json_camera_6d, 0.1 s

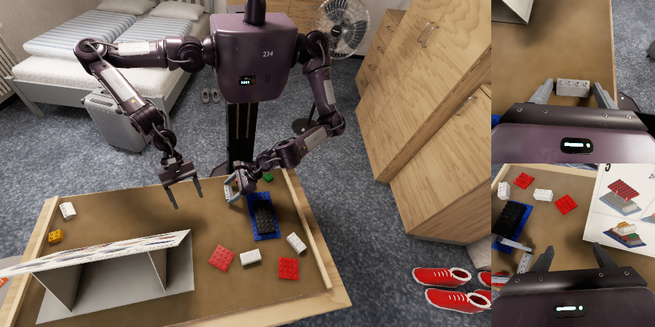R -192 120 749, 30 92 25, -85 38 -36, 76. L -64 108 877, -66 57 49, -20 -76 62, 78. Base. Camera 781, 5 -64 -77
{"right": {"position": [-0.192, 0.120, 0.749], "rotation": [0.426, 0.108, -0.898, -0.854, 0.377, -0.359], "gripper": 0.076}, "left": {"position": [-0.064, 0.108, 0.877], "rotation": [-0.722, -0.315, -0.617, -0.195, -0.762, 0.618], "gripper": 0.078}, "base": [0.000, 0.000, 0.000]}

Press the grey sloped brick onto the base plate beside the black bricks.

{"right": {"position": [-0.192, 0.120, 0.749], "rotation": [0.426, 0.109, -0.898, -0.854, 0.377, -0.359], "gripper": 0.076}, "left": {"position": [-0.064, 0.107, 0.877], "rotation": [-0.722, -0.314, -0.616, -0.195, -0.762, 0.617], "gripper": 0.038}, "base": [0.000, 0.000, 0.000]}
